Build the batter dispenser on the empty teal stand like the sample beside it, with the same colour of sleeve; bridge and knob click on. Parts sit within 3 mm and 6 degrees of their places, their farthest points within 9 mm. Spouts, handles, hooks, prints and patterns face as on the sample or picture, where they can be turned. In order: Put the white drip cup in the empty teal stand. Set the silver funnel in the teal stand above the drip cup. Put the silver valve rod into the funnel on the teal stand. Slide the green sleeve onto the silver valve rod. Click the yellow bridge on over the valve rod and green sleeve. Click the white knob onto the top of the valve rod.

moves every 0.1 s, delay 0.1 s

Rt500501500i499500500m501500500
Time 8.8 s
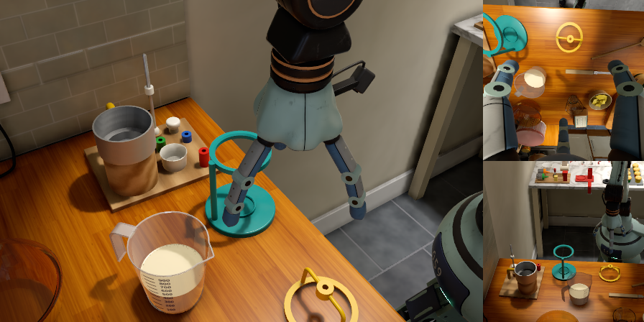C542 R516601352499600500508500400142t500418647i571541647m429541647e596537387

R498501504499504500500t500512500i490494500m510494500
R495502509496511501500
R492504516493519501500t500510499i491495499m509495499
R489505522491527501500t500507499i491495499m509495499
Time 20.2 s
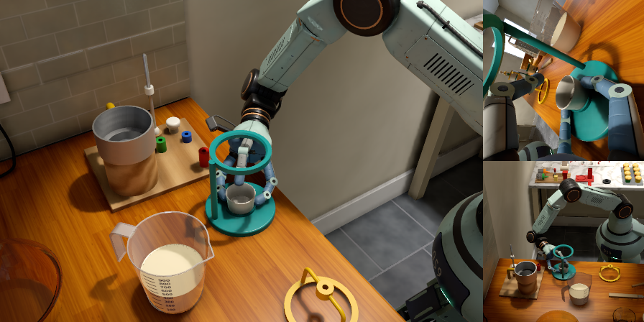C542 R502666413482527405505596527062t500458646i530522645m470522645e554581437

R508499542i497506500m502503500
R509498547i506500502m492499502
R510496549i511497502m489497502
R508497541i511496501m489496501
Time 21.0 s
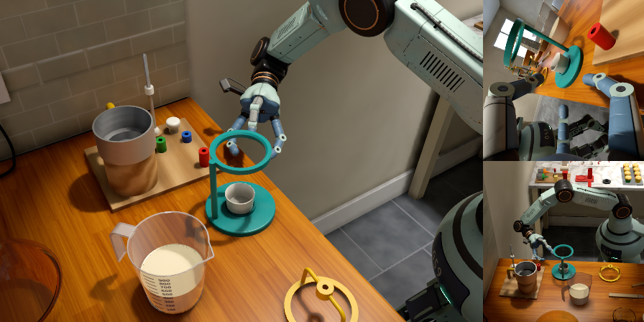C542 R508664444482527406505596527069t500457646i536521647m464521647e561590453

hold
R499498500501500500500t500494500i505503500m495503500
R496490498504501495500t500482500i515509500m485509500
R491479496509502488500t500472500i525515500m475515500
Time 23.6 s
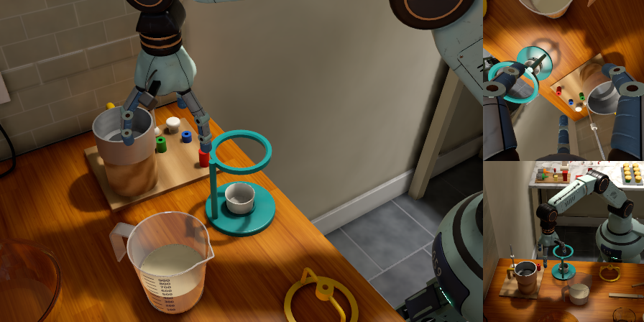C542 R474626411500600500421500561129t500427647i563536647m438536647e560559400

B514488500
B523480500
B529474501
B533470501
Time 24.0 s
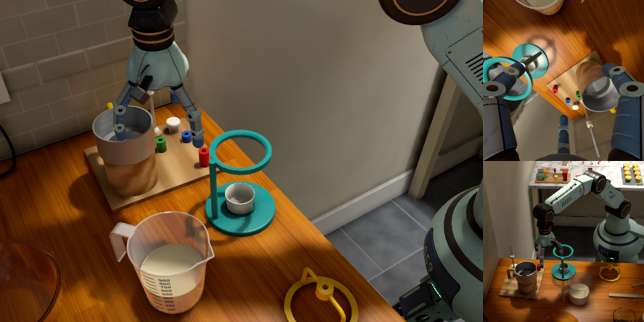C542 R468626415500600500421500561129t500427647i563536647m438536647e554559404

B533471500
B529474500
B523479500
B516486500
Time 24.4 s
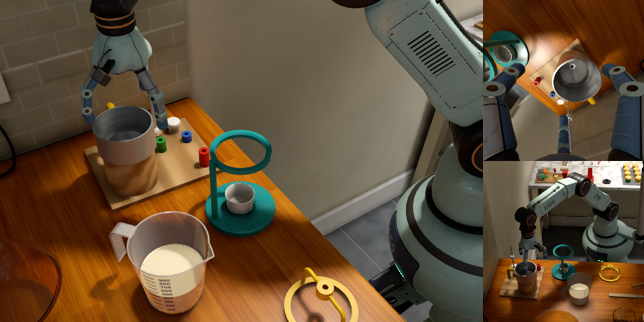C542 R453626426500600500421500561129t500427647i563536647m438536647e539559416

B507494500
hold
hold
hold
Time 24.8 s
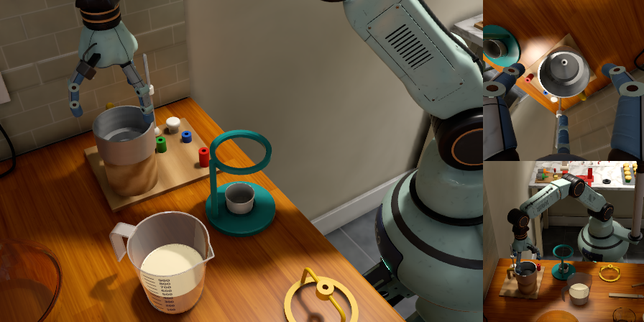C542 R448626430500600500421500561129t500427647i563536647m438536647e534559419

hold
hold
hold
hold
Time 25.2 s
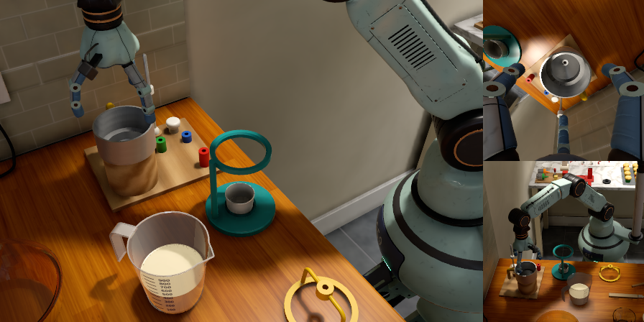C542 R449626429500600500421500561129t500427647i563536647m438536647e535559419

R500505500
R499511500
R499512500
R499510500
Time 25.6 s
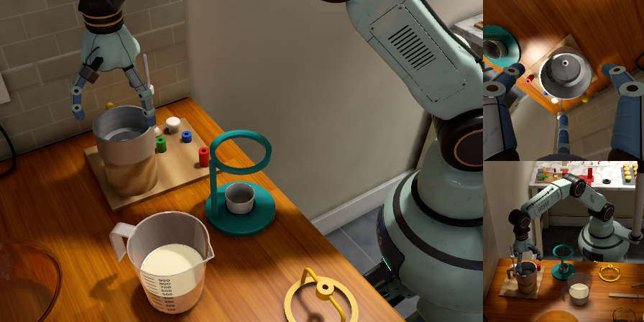C542 R449628429500600500421500561129t500427647i563536647m438536647e534559419

hold
hold
hold
R500500500
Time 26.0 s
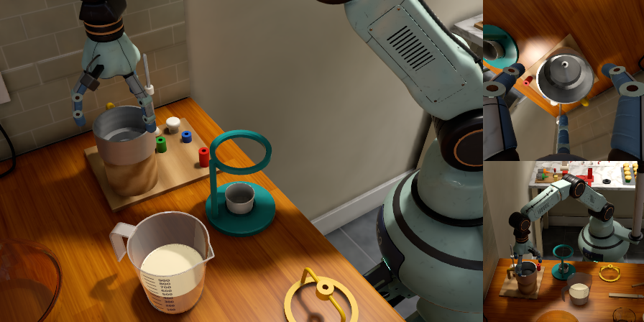C542 R448631429500600500421500561129t500427647i563536647m438536647e534560419

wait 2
R498510501
R496521502
R497524502
R499520501
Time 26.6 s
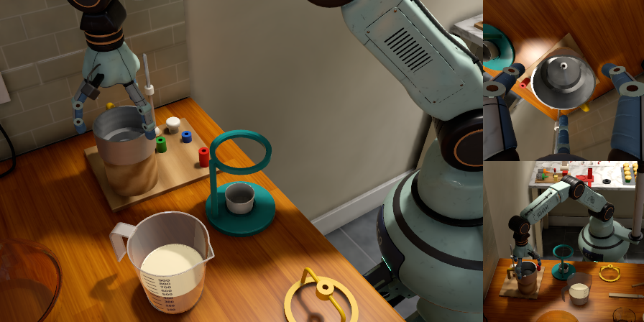C542 R447637430500600500421500561129t500427647i563536647m438536647e533561419

R501512500
hold
hold
hold
Rt500507500i496497500m504497500
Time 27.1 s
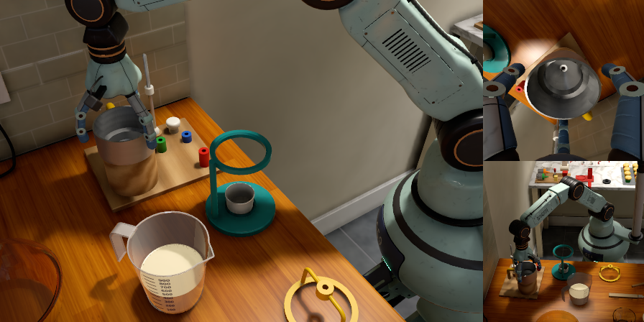C542 R448641430500600500421500561129t500427647i563536647m438536647e532562419

R500501500t500513500i490494500m509494500
Rm509494500
Rt500507500i491495500m509495500
Rt500496500i498499500m502499500
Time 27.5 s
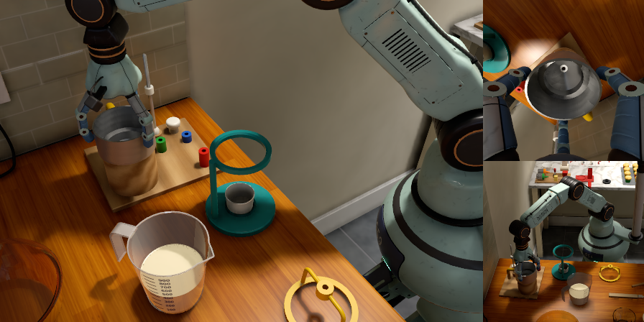C542 R448641430500600500421500561108t500438647i554531647m446531647e532562419

Rt500509501i481489500m517490500
Rt500524500i464479495m534480495
R500498500t500533498i456475490m543476490
R500490500t500532497m542478490
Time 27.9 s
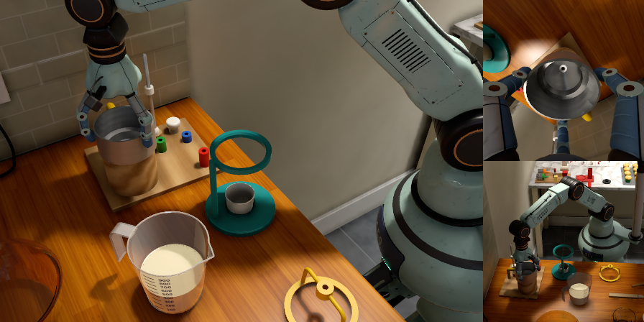C542 R447641430500600500421500561103t500438647i551529647m449528647e532562419

R500478500i458477490
R501463499
R504451498500500501500
R517449494501500502500i458476489
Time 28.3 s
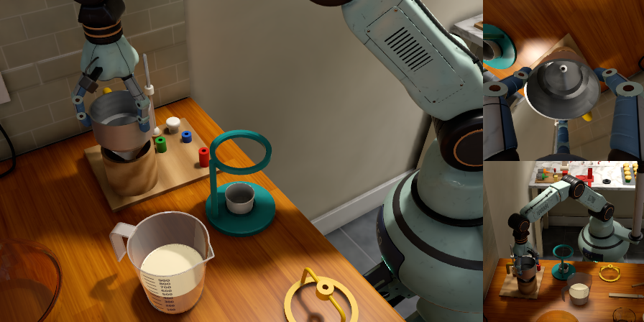C542 R448629430500600500421500561102t500439647i551529647m449528647e533560419

R531454490501500502500
R542460485
R548467483500499501500
R551474482500499500500
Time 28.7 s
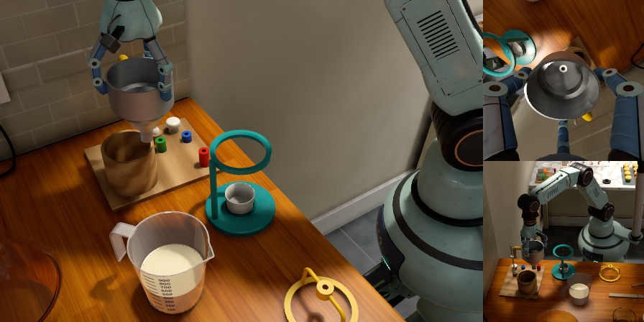C542 R462611425497600501421497561102t500439647i551529647m449528647e547549416

R553480482500499498500
R554484481500498498500
R555488481500498498500
R552495482500498498500
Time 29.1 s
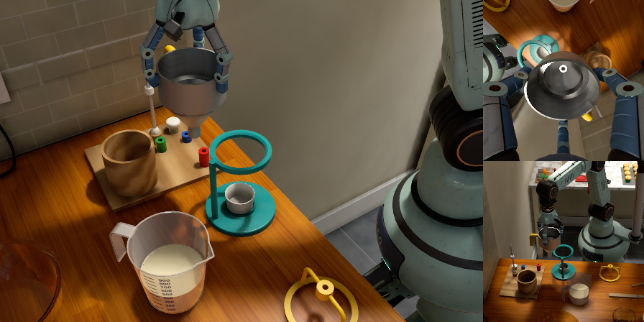C542 R485602417497600501419497559102t500439647i551529647m450528647e571537413

R546502485499498498500
R529510490499499498500
R513514495
R502510499
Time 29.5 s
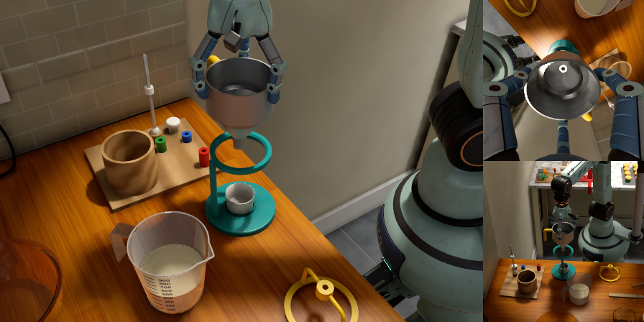C542 R502605411499600500418499557102t500439647i551529647m449528647e588534412

R500503500
hold
hold
hold
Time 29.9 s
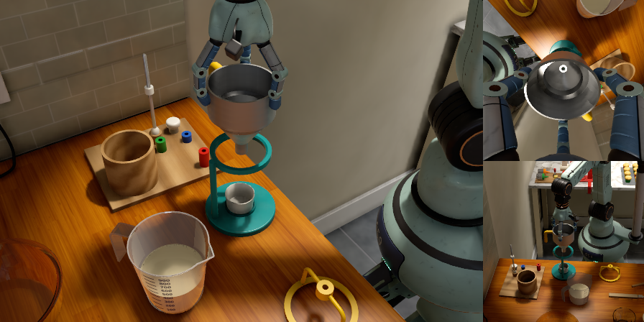C542 R502606411500600500418500557102t500439647i551529647m450528647e588533412

R500510501
R499522501
R499531502
R499535502
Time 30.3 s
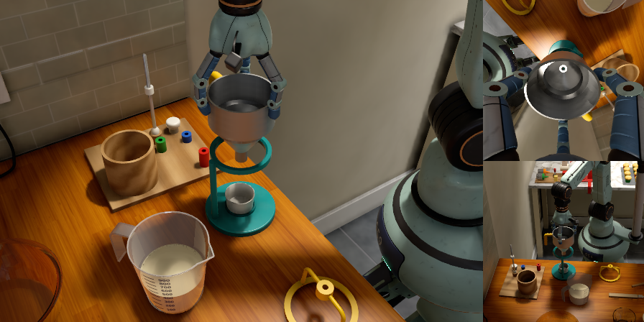C542 R502613411500600500418500557102t500439647i551529647m450528647e587534412

R500531501
R501526500
R501519500
R500513500
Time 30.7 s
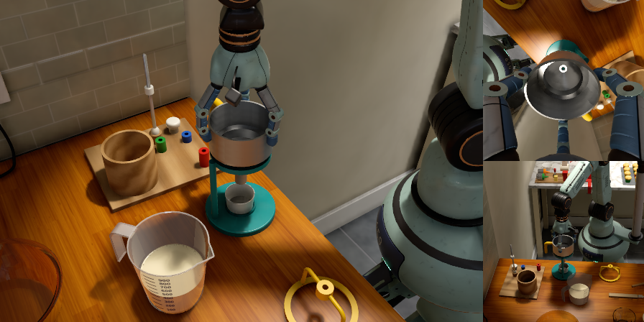C542 R502626412500600500418500557102t500439647i551529647m450528647e584534412

R500506500
R500504500
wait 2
Rt500516500i478487498m522488498
Rt500499500i500500501m500500501
R500503500t500498500i502501500m498501500
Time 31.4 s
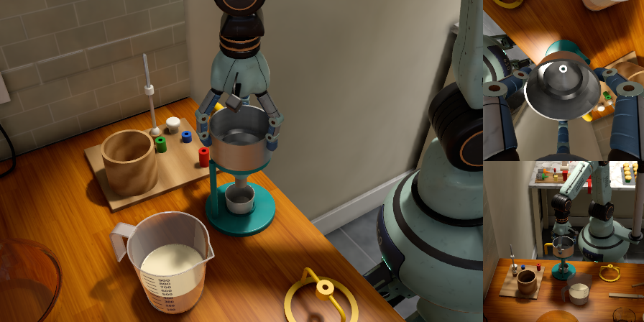C542 R502628412500600500418500557103t500438647i551529647m449528647e583534412

Rt500496500i503502500m497502500
Rt500490500i508505500m492505500
R500500500t500486499i513508499m486509499
Rt500491499i509506499m490506499
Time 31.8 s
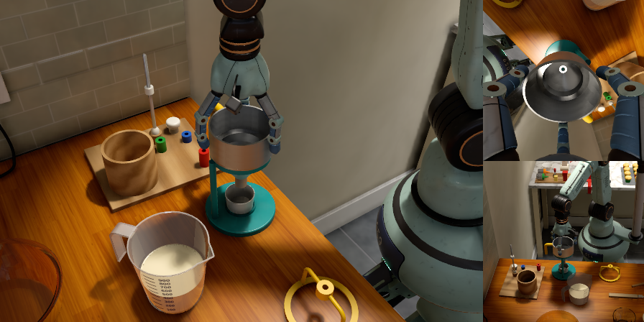C542 R502629412500600500418500557119t500430647i558533648m442532648e583534412

R500498500t500497499
R500489500t500501500
R500479500i501500500
R500477500
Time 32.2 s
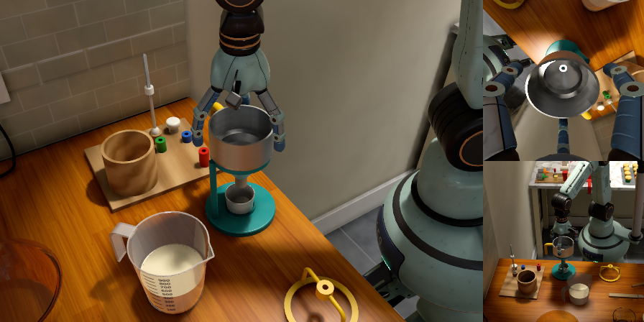C542 R502625412500600500418500557134t500424646i564538647m435537647e583534412

R500480500
R499488500
hold
hold
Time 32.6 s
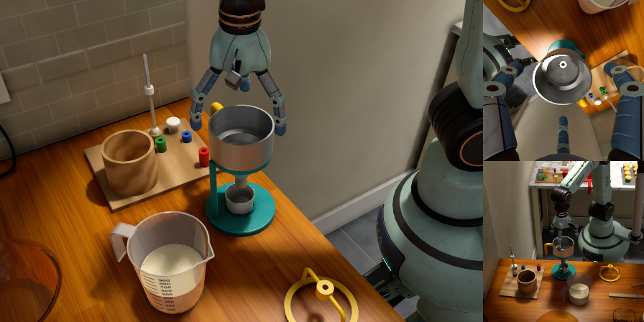C542 R502618412500600500418500557134t500425646i565538647m435537647e586534412

hold
R494495506500501500500t500506500i495497500m505497500
R486489514501504500500t500512500i490494500m511494500
R476484523501506501500t500511500i490494500m510495500
R468482530501508501500t500508500i490494500m510495500
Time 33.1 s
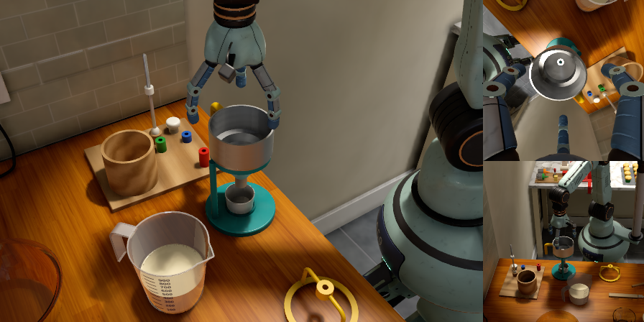C542 R499616415500600501420499559122t500431647i560535647m440534647e583534412

R463485535501509501500t500505500i490494500m510494500
R461489538501508501500t500504500i490494500m510494500
R460493541501507501500t500506500i490494500m510494500
R460497541501507502500t500508500i490494500m510494500
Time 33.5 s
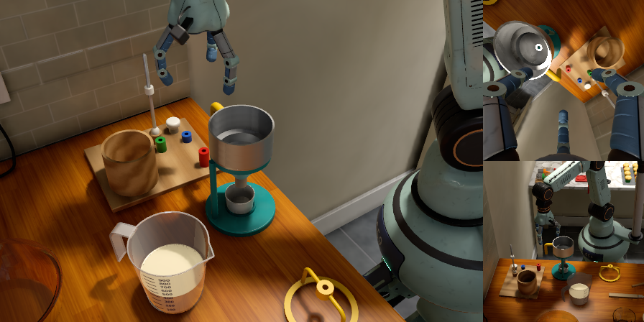C542 R483609429499600501427498569097t500440647i548527647m453527647e569538415

R461501541501507502500t500509500i490494500m510494500
R462503541500507501500t500509500i490494500m510494500
R464507539499506500500t500508500i489494500m511494500
R468511535499505499500t500512500i489494500m511494500
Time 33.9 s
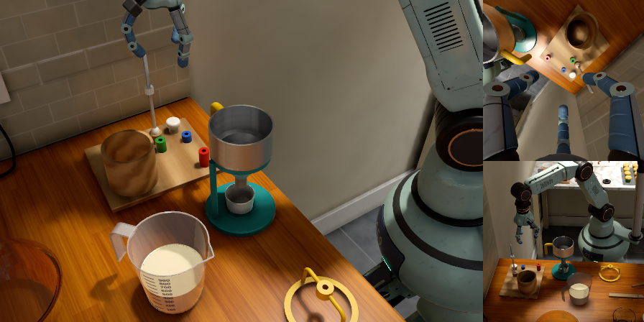C542 R466609447498600502435497576072t500450647i536520647m464520647e551547423

R477512526500504499500t500512500i490494500m510495500
R486509516500503499500t500512500i495497500m505497500
R493505507t500512500i496498500m503498500
Rt500503499i495497498m505497498
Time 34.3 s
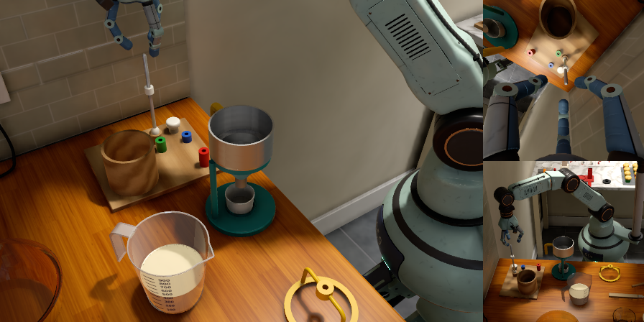C542 R456613459500600500440500580045t500465647i524514647m476514647e538558431

R500500500t500512496i482490492m518490492
Rt500505499i494497498m505497498
Rt500515495i486492493m514492493
Rt500498502i510506504m490505504
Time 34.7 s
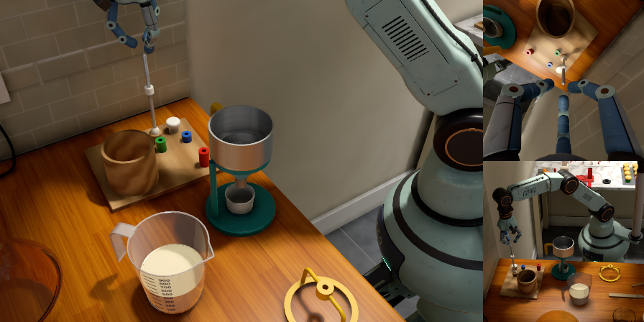C542 R455614460500600500440500580020t500476644i513507642m487508642e537559431

hold
hold
R500510501m495503502
R500522501
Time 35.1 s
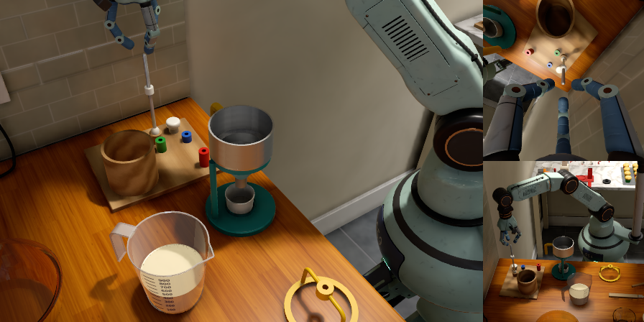C542 R455614460500600500440500580033t500475646i521512646m479512646e537559431

R500530501
R500533500
R501535500
R500534500
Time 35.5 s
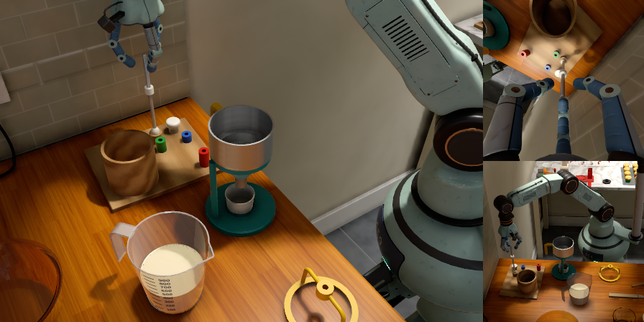C542 R455625460500600500440500580036t500474646i522513646m477513647e537559431

R500529500
R500522500
R501512500
hold
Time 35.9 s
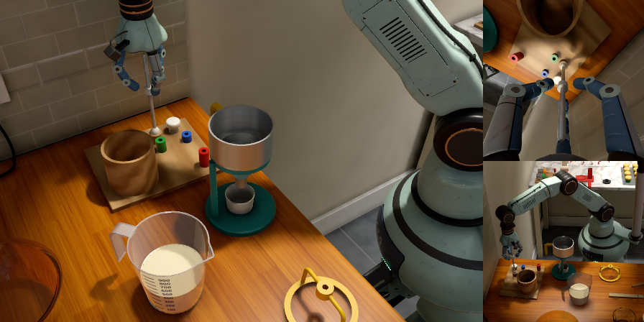C542 R455638460500600500440500580036t500474646i522513646m477513647e536560431

R500500500500501500500
hold
hold
Rt500505500i496497500m505497500
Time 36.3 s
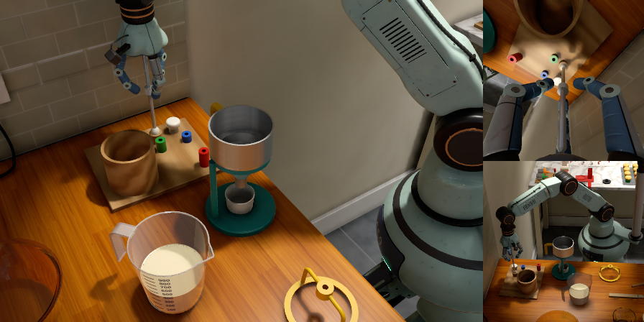C542 R455639460500600500441500581036t500474646i522513646m477513647e536560431

R500501500t500511500i490494500m511494500
Rt500511500i490494500m511494500
Rt500508500m505498499
Rt500505498i493496497m508496496
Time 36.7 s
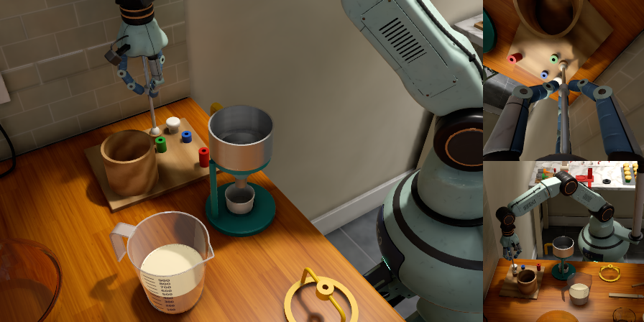C542 R455639460500600500441500581016t500484647i514508647m487508647e536560431

R500498499t500512493i484491490m517490489
R501489499t500519488i476486482m525485482
R502478498500499500500t500519489i475486482
R507465492500497501500i476486483
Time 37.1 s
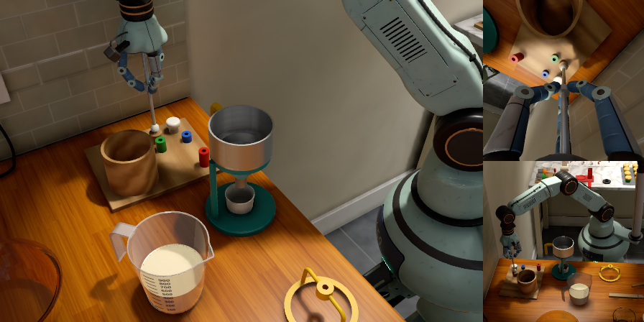C542 R456636460500600500441500581012t500487645i513507646m488506645e536560431

R513454485500495502500
R520451477500494502500
R524452472500493502500
R527455469500492501500
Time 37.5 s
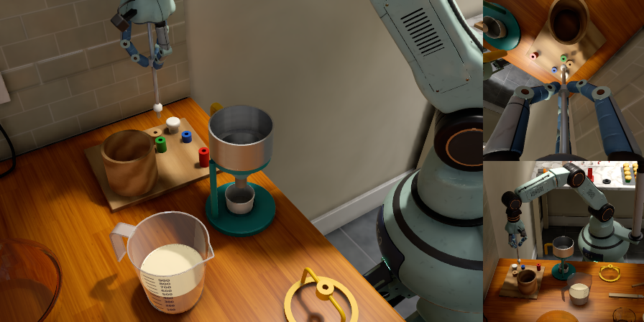C542 R462617452497600501435498576012t500487645i513507646m488506645e545552426

R529457468500492501500
R531460466501493501500
R533461464501493500500
R535465464500492499500
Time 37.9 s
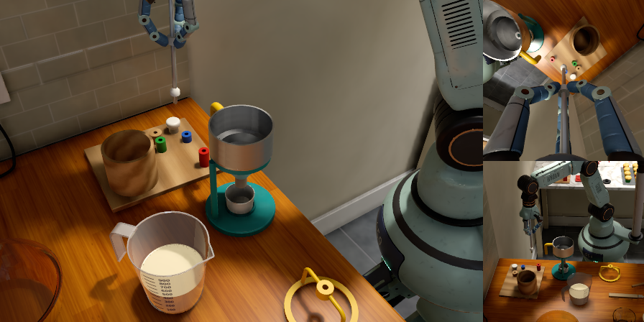C542 R475599438494600502427495568012t500487645i513507646m488506645e561541419

R536468463499491499500
R538474462499491498500
R540482461500490497500
R536501466500490496500
